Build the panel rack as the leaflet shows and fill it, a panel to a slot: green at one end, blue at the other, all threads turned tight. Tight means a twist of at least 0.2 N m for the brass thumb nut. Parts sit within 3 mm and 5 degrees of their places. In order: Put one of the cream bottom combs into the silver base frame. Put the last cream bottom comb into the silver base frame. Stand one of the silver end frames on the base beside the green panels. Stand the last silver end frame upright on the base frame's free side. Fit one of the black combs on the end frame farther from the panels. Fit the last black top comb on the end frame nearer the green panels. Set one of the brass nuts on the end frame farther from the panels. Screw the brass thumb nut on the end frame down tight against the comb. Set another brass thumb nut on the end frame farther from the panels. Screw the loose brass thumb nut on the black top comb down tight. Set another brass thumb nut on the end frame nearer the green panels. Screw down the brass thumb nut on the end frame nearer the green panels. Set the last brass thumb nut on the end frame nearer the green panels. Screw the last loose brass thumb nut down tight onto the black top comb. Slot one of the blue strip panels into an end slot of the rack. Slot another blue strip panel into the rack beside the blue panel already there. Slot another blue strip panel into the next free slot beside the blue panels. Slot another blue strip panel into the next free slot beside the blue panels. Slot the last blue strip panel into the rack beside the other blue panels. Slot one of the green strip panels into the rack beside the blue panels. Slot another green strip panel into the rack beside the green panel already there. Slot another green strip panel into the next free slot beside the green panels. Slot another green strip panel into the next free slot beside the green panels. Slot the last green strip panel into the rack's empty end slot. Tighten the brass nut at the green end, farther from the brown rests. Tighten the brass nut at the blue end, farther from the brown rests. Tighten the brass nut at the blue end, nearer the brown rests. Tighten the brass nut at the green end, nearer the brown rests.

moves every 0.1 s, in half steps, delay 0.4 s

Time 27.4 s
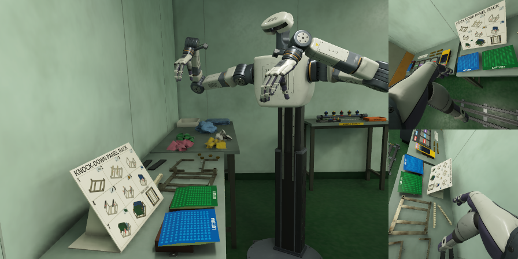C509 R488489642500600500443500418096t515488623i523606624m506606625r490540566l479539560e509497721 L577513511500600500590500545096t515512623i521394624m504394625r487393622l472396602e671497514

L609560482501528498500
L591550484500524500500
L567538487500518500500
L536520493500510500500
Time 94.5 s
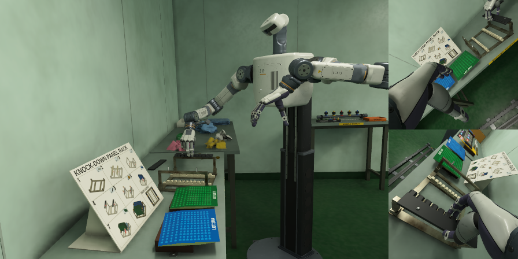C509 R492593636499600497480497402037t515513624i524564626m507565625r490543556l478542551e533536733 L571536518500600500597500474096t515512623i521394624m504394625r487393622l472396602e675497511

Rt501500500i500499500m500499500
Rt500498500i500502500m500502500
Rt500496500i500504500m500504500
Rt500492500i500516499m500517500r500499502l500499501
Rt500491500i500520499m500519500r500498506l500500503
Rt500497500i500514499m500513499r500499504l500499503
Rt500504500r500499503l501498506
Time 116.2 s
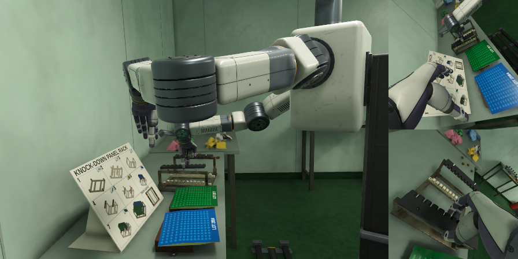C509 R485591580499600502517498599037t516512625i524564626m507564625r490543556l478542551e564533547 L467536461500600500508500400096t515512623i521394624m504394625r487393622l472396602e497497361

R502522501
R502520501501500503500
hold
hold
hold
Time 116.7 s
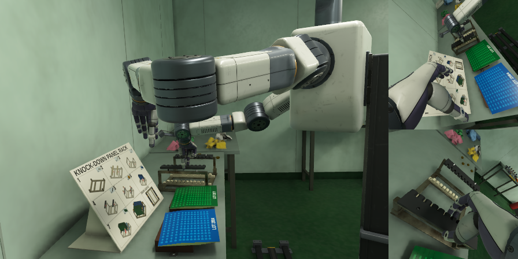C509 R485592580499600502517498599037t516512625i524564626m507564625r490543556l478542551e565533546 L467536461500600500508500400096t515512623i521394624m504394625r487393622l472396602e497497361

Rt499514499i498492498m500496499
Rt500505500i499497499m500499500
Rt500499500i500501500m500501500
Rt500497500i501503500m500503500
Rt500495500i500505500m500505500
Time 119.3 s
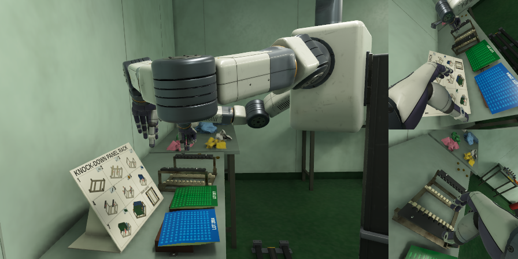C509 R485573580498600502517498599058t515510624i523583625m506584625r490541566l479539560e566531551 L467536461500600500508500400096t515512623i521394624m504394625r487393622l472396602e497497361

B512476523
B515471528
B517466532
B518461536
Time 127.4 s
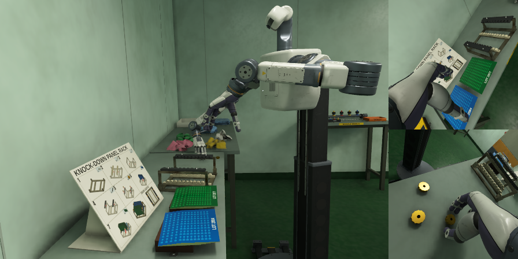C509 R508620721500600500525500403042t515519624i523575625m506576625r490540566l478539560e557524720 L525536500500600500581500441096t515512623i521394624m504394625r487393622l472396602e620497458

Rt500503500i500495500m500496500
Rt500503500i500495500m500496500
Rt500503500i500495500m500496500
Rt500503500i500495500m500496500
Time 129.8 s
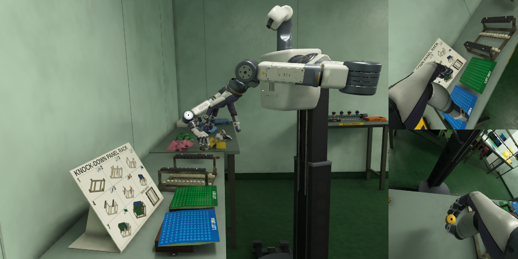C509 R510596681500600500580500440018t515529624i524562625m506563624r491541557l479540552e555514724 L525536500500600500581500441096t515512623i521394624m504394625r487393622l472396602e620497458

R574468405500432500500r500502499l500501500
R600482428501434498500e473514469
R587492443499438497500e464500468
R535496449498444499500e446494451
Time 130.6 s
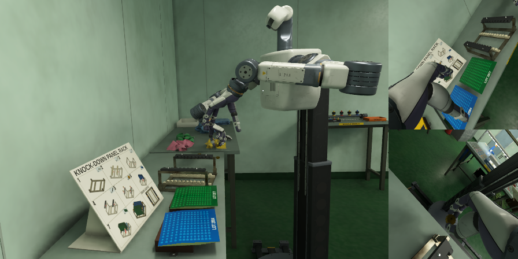C509 R530582643500600500597500525018t515529624i524563625m505563624r490543556l478542551e538523707 L525536500500600500581500441096t515512623i521394624m504394625r487393622l472396602e619497458

R463528494
R487516498
hold
hold
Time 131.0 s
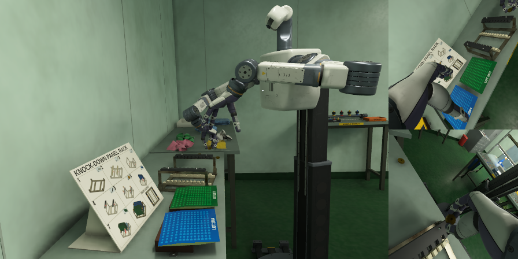C509 R516584636500600501593500538018t515529624i524563625m505563624r490543556l478542551e526518695 L524536500500600500581500441096t515512623i521394624m504394625r487393622l472396602e620497458

hold
R500508500499500502500
R500514500498500503500
R500516500
R500514500
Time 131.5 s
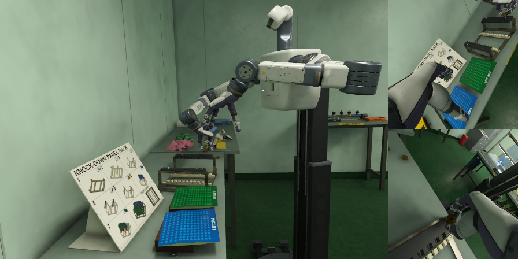C509 R513587636500600500593500538018t515529624i524563625m505563624r490543556l478542551e523518692 L525536501500600500581500441096t515512623i521394624m504394625r487393622l472396602e620497458

R500510500
hold
hold
hold
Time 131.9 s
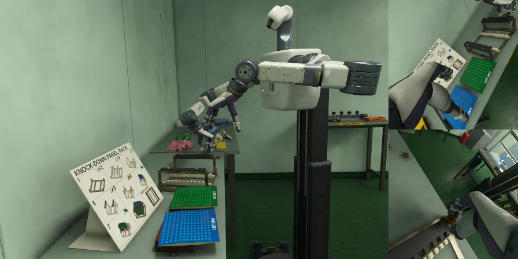C509 R512589636499600499593502538018t515529624i524563625m505563624r490543556l478542551e524519692 L525536500500600500581500441096t515512623i521394624m504394625r487393622l472396602e620497458

Ri498489496m501493498
hold
R500500500500520500500
R498500499501550498500
R500502500499582497500
R500502500498604499500e540494559
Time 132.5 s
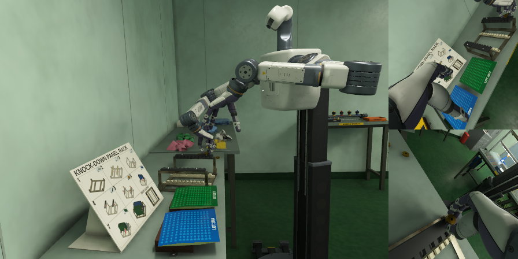C509 R512590636499600499593501538018t515529624i524562625m506563625r490543556l478542551e524519692 L525536500500600500581500441096t515512623i521394624m504394625r487393622l472396602e620497458

R502502501500616500500
R502502501500620500500
R500502500500620500500
R500502500499618502500
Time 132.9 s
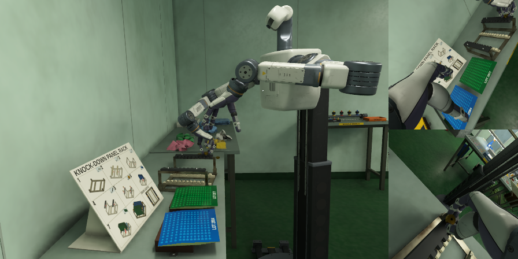C509 R512590636500600500600500508018t515529624i524562625m507563625r490543556l478542551e527520696 L525536500500600501581500441096t515512623i521394624m504394625r487393622l472396602e620497458

R500502500499620502500e566462569
R502502501499618502500
R500502500499606502500
R500502500499588502500
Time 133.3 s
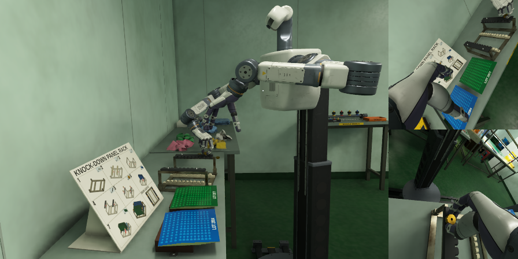C509 R513591636500600501575501434018t515529624i524562625m507563625r490543556l478542551e538517710 L525536500500600501581500441096t515512623i521394624m504394625r487393622l472396602e620497458

R500502500497576501500
R500500500497566501500
R500502500500562500500
R501502498500564500500
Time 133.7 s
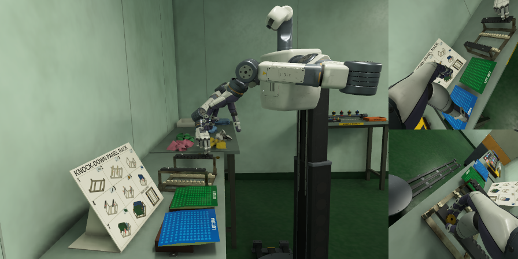C509 R513591636500600501505501400018t515529624i524562625m507563625r490543556l478542551e549510722 L525536500500600501581501441096t515512623i521394624m504394625r487393622l472396602e620497458

R501502498500570500500t504519494m499492496
R501502498500576500500
R499502497500588500500
R498502499500602500500
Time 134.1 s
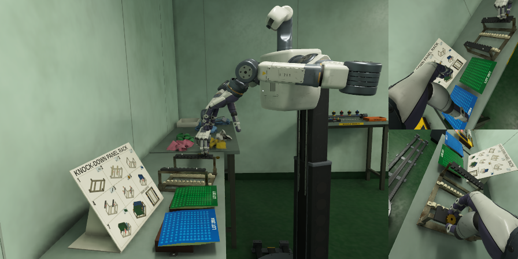C509 R513591636500600501458501409018t515529624i524562625m507563625r490543556l478542551e554508725 L525536500500600500581500441096t515512623i521394624m504394625r487393622l472396602e620497458

R498502499502614501500e501598452
R499502502502620501500
R498502499502622501500
R499502502503622499500
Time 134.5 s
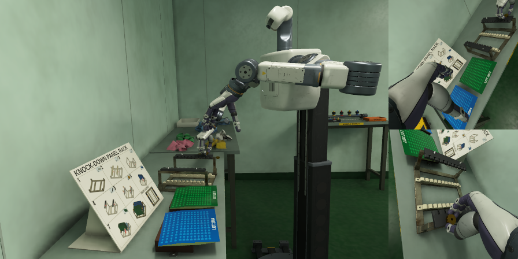C509 R513591636501600500419501442018t515529624i524562625m506563624r490543556l478542551e558515724 L525536500500600500581500441096t515512623i521394624m504394625r487393622l472396602e620497458

R500500500503606499500e494598399
R500500500503564499500
hold
R502500501501504498500
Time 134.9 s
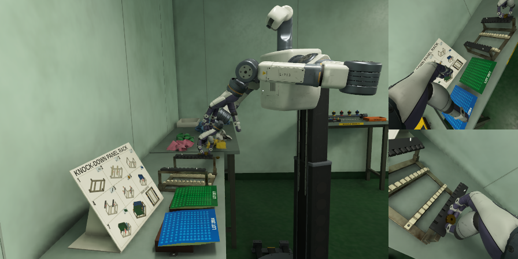C509 R512591635500600499401500517018t516529624i524562625m506563624r490543556l478542551e559536712 L525536500500600500581500441096t515512623i521394624m504394625r487393622l472396602e620497458

hold
hold
R500502500501494498500t502514496i499492498m500495499
R500502500501480498500t501505499i500497500m500498500
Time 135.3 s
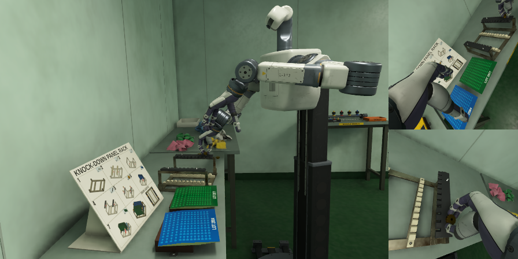C509 R512591635500600500421500561018t516529624i524562625m506563624r490543556l478542551e558549699 L525536500500600500581500441096t515512623i521394624m504394625r487393622l472396602e620497458

R500500500500442500500t500499500i500501500m500501500
R499500502500404500500t499497500i500503500m500503500
R499500502500382500500t499495500i500505500m500505500
R502500501498374499500t499495500i500507500m500507500r500498504l501498503e501368595
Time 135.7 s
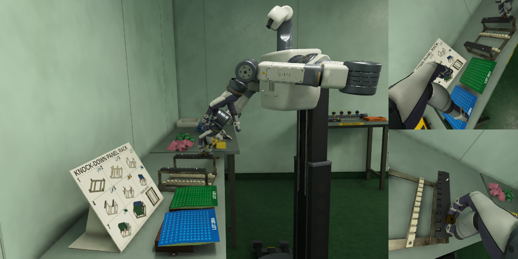C509 R512591636500600500420500560018t516529624i524562625m506563624r490543556l478542551e558548699 L525536500500600500581500441096t515512623i521394624m504394625r487393622l472396602e620497458

R503498499498376499500t499496500i500505500l500499503
R500496500498382499500t499499500r500498507l500499504
R500498500498396499500m501501501r500499504l500499502
R500498500497412501500r500500504l500500502
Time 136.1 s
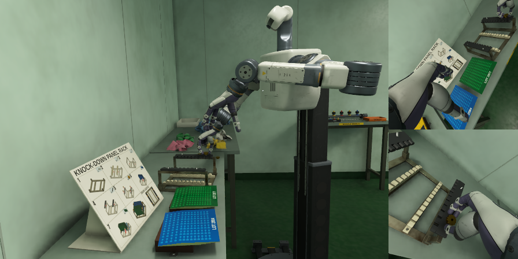C509 R512591636500600501400500509026t516525624i524566626m506566625r490543556l478542551e559535714 L525536500500600500581500441096t515512623i521394624m504394625r487393622l472396602e620497458

R499498502497422501500r500500502l501498503
R497498501497430501500r500500502
R496498499498434499500r500500502l501499503
R498500499498436499500r500500502
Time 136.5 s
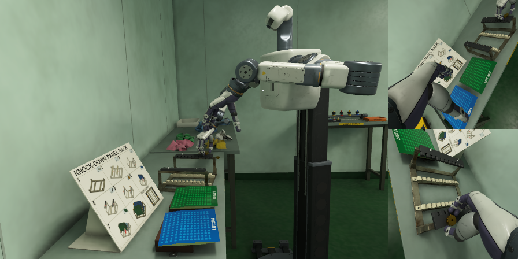C509 R513591636501600502425502434034t515522624i524571626m506571625r490541562l478540555e557514725 L525536500500600500581500441096t515512623i521394624m504394625r487393622l472396602e620497458

R498500499498430499500
R501500498500422500500
R501498498500412500500
R501500498498396499500
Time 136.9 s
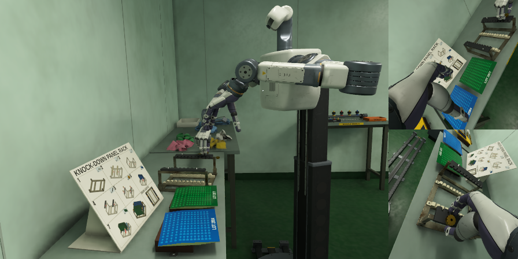C509 R513590636500600501465501406034t515522624i524571626m507571626r490541565l479538558e553508725 L525536501500600500581500441096t515512623i521394624m504394625r487393622l472396602e620497458

R501500498498382499500
R501500498498374499500e428530429
R500500500500372500500
R500502500502374501500
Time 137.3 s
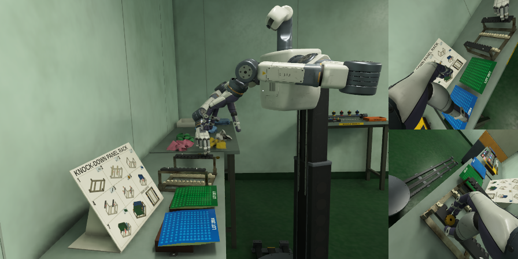C509 R512590636499600501517501401034t515522624i524571626m507571626r490541566l479539560e547510720 L525536500500600500581500441096t515512623i521394624m504394625r487393622l472396602e620497458

R500502500502374501500
R499502502502376501500e445506424
R499502502503388499500
R499502502503430499500
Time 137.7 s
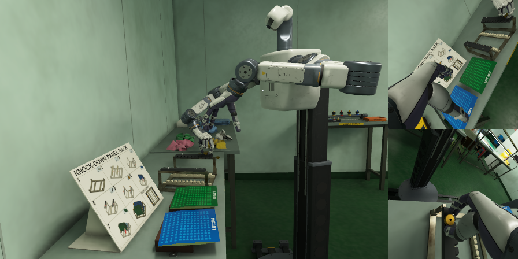C509 R513590636500600499584500446034t515522624i524571626m507571626r490541566l479539560e535516708 L525536500500600500581500441096t515512623i521394624m504394625r487393622l472396602e620497458

hold
R499502502502496501500
hold
R500500500
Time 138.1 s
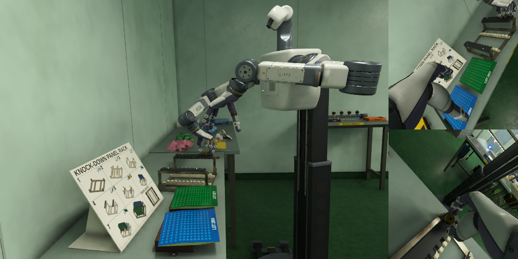C509 R513591636500600499596500527034t515522624i524571626m507571626r490541566l479539560e524518693 L525536500500600500581500441096t515512623i521394624m504394625r487393622l472396602e620497458

hold
R500500500t500505500i500494500m500494500
R501500503
R501500506t500505500i500494500m500494500
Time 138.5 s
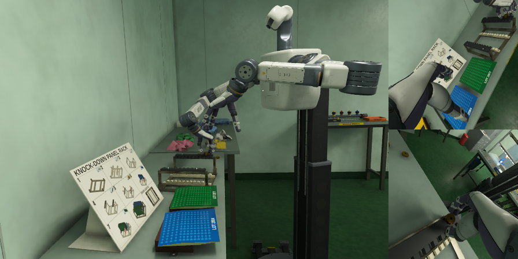C509 R513591636500600500593500538034t515522624i524571626m507571626r490541566l479539560e523519691 L525536501500600500581500441096t515512623i521394624m504394625r487393622l472396602e620497458

Rt500505500i500496500m500496500
R501500503500508500500t501507498i499496499m500496498r500500499
R500500500500536500500t502523492i498489496m499490495r500500497l500501498
R500502500502566501500t504533486i497484494m499485493l501500497
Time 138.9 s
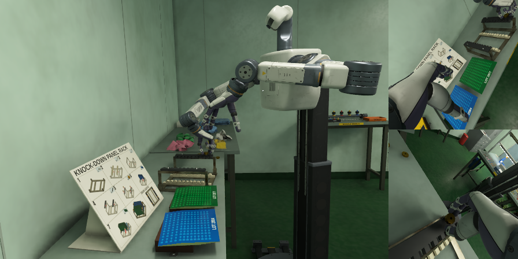C509 R513591636500600500593500538026t515526624i524567626m507567626r490541566l479539560e523519692 L525536500500600500581500441096t515512623i521394624m504394625r487393622l472396602e620497458

R500500500500594500500t504530488i498486495m499487494r500500497l501500497
R502500501499612502500t504530488i498484494m499485494r500500497l501500497e545492565
R502500501499620502500t504528489i498485495m499486494r500500497
R501500498500620500500t503526490i497487495m500488495r500500497l500500498
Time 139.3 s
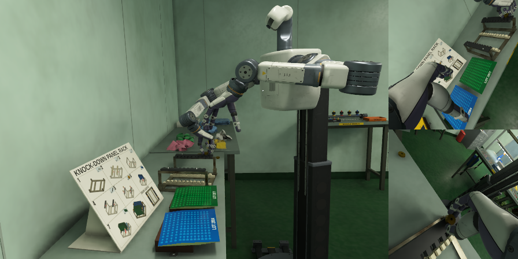C509 R513591636500600500596500529019t515529624i524563625m506563625r490541565l479539559e524519693 L525536500500600500581500441096t515512623i521394624m504394625r487393622l472396602e620497458

R501500498498620499500t503522492i497489496m500490496r500500497l500500498
R501500498499620502500t503518494i498491497m500492497l500501498e567464572
R500500500499618502500t502516495i498492498m500493498r500501497l500501498
R500500500499610502500t502515496
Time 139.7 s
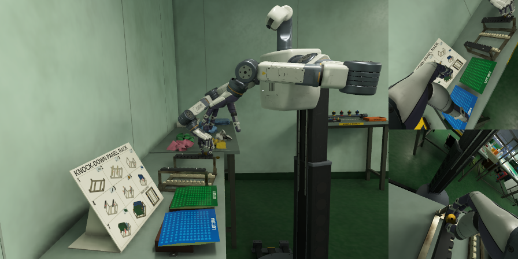C509 R512591636499600501591501459017t515530624i525562625m505563625r490541561l479539555e533518705 L525536500500600500581500441096t515512623i521394624m504394625r487393622l472396602e620497458

R500500500499594502500l500501499
R500500500499580502500t501514496r500501499l500501499
R498500499497570501500i499492498m500494498
R498500499498564499500r499501499l500501499
